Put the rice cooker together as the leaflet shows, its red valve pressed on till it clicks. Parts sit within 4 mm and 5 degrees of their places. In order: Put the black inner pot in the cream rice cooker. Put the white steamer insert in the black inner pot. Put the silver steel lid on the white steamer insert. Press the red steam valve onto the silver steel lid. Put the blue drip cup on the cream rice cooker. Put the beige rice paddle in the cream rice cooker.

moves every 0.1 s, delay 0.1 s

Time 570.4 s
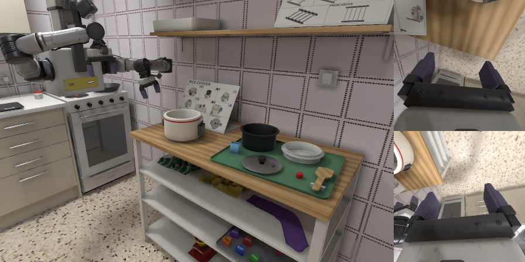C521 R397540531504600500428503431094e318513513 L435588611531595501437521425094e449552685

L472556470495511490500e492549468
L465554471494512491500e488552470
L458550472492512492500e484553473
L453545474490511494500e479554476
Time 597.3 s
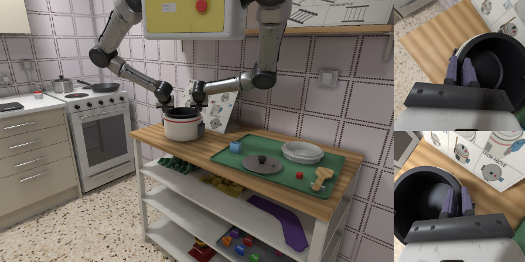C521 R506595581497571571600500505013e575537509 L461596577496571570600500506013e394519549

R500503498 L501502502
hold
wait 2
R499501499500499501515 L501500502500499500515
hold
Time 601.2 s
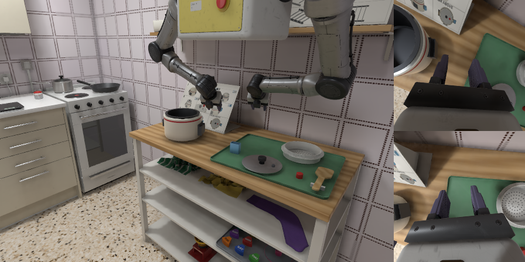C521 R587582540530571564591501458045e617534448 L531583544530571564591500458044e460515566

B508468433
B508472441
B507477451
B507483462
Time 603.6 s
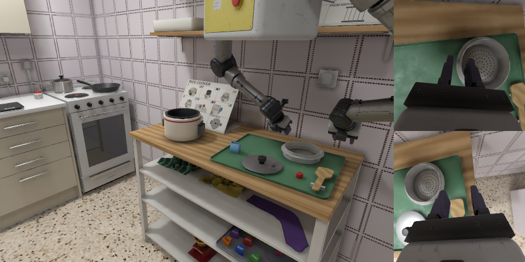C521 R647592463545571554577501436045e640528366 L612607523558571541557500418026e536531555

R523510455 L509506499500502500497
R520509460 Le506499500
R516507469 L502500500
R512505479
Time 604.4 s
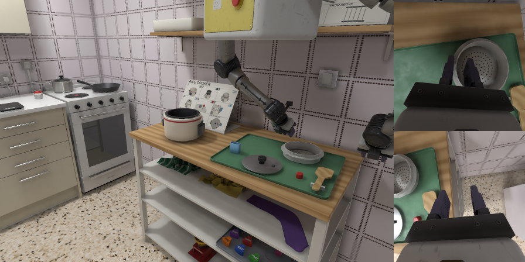C521 R659598440545571555577501436045e639521346 L616609523559571539555500417023e540532553

hold
hold
L502507503
L505514505
L507521505
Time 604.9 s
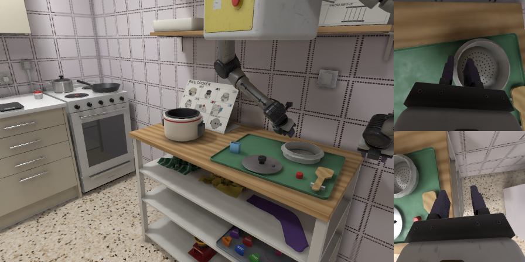C521 R659598440545571554577501436045e639521346 L617611524559571539555500417023e541532553

L507523504
L504520502
L501514501
hold
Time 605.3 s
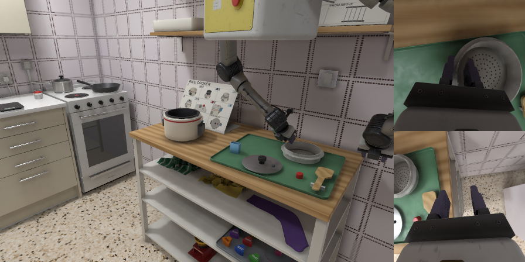C521 R659598440545571554577501436045e639521346 L619620525559571539555500417023e543536548

L500502500
hold
L500500500500500500477
hold
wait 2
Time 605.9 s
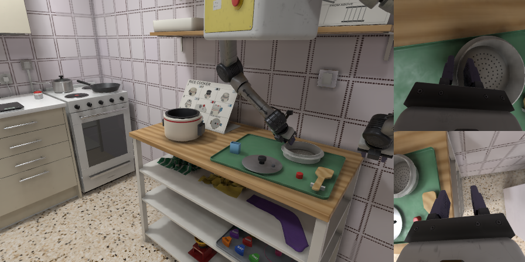C521 R659598440545571554577501436045e639521346 L619620525559571539555500417023e543536548

hold
hold
hold
hold
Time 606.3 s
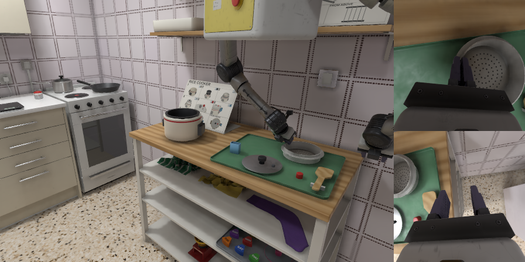C521 R659598440545571554577501436045e639521346 L619620525559571539555500417003e543536548

hold
hold
L500491500
L498481501
L489473505500497500500
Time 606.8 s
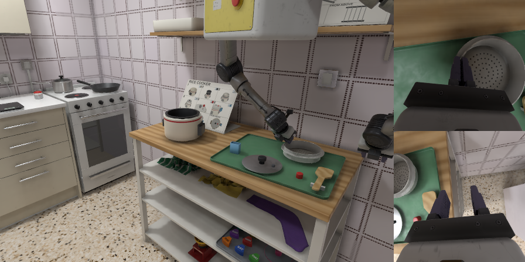C521 R659598439545571554577501436045e639521346 L618616525559571539555500417003e542535550

L475471509500493500500
L460477512500490500500
L451484515500487499500
L446488516500486499500
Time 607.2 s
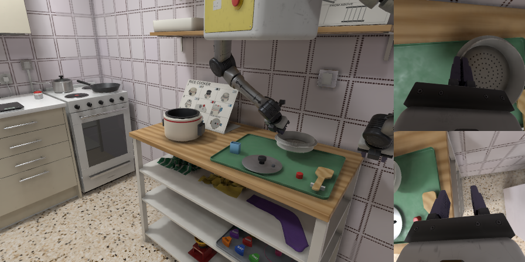C521 R659598440545571555577501436045e639521346 L604607530553571547566500425003e531529557

L445488516500485500500
L445488517500485500500e470483512
L446487516500485500500
L446486515500485500500
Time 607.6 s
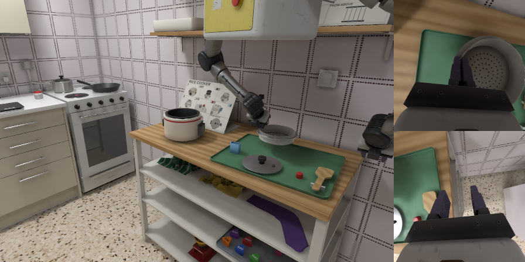C521 R659598440545571554577501436045e639521346 L581601537542571557580500441003e518522562

L446486515500485500500
L446485515500485500500
L446484515500485500500
L446483514500485500500
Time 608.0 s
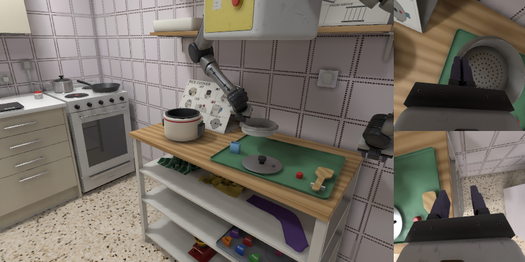C521 R659598440545571554577501436045e639521346 L558595543528571565591500460003e506513566

L446482514500485500500
L447481514500484500500
L447481514500484500500
L447482513500484500500
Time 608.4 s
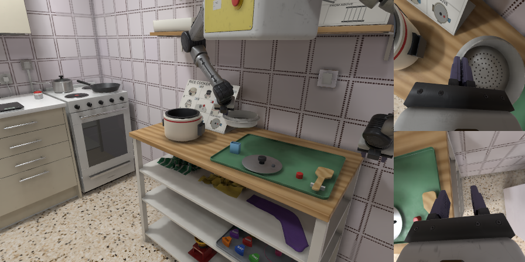C521 R659598440545571554577501436045e639521346 L535587549513571569598500481003e498501570

L446483514500484500500
L446484514500484500500
L445485514500483500500
L445487514500483500500
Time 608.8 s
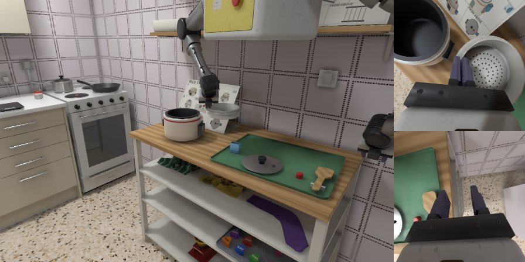C521 R659598440545571554577501436045e639521346 L512580555497571570600500505003e494487573

L445489514500483500500
L444490514500482500500
L444491515500482500500
L444492515500481500500
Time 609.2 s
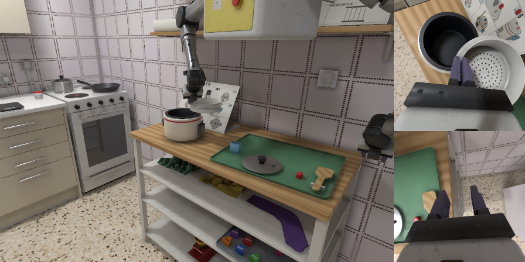C521 R659598440545571554577501436045e639521346 L492577560481571568596500527003e493478575

L445495515500481501500
L451502513500483500500
L459509512500486500500
L475515507500492500500
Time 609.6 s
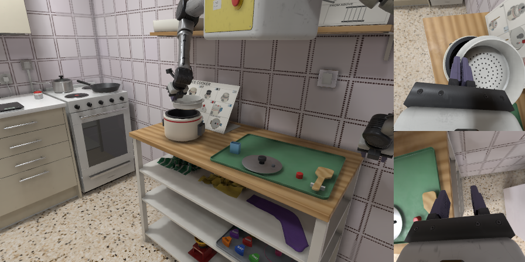C521 R659598440545571554577501436045e639521346 L468577567463571560585500552003e493471576

L490517502500496500500
L499513499
L501508500
hold
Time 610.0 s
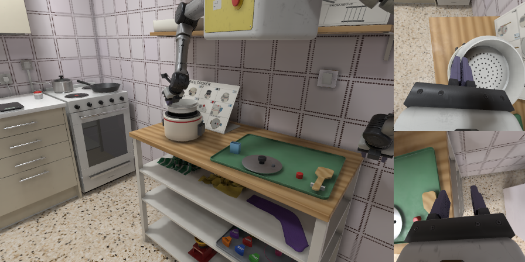C521 R659598439545571554577501436045e639521346 L466582567461571559583500555003e492475575

hold
L500500500
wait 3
L500504500501501499500
L500508500
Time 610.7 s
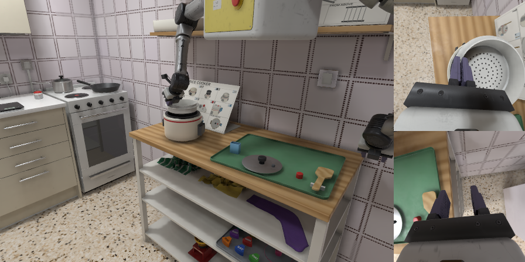C521 R659598440545571554577501436045e639521346 L466582568461571559583500555003e492476575

L500509500
L501508500
L501510500
L501512500
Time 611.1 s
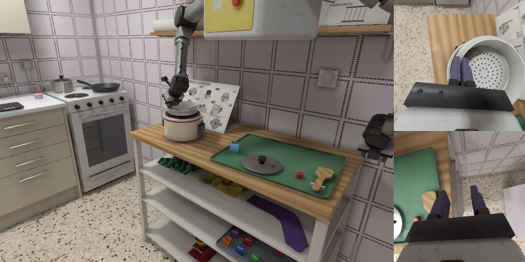C521 R659598440545571554577501436045e639521346 L466586568462571560584499554003e491480574

L500514500
L500514500
L500512499
L500508500
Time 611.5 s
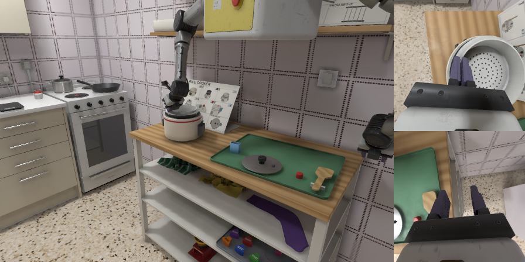C521 R659598440545571554577501436045e639521346 L466592568462571560584499554003e490485572

L500504500
L500501500
hold
hold
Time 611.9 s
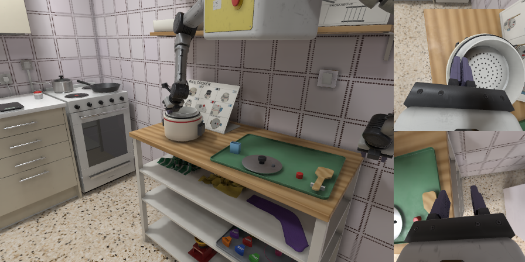C521 R659598440545571554577501436045e639521346 L466594568462571560584499554003e490486572

hold
L500501500500501500515
hold
L500501500500500500500
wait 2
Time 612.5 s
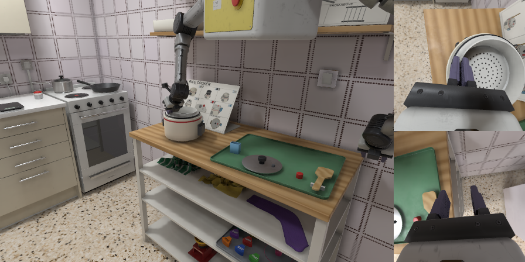C521 R659598440545571554577501436045e639521346 L466594568462571560584500554009e490486572

hold
L500496500
L500489500
L500480501
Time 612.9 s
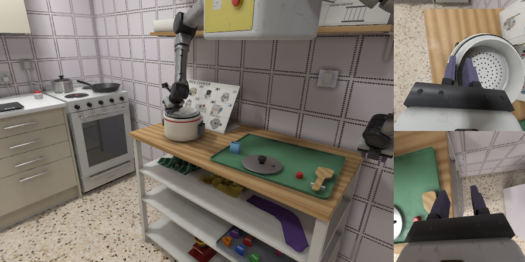C521 R659598440545571554577501436045e639521346 L466592568462571560584499554018e490484572

L499473500
L499473500500500500522
L500480500
L501487500500500500527
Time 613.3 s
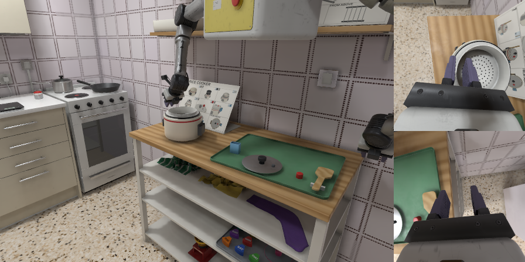C521 R659598440545571554577501436045e639521346 L466582568462571560584500554018e491477574

L500493500
L500496501
hold
L500500500
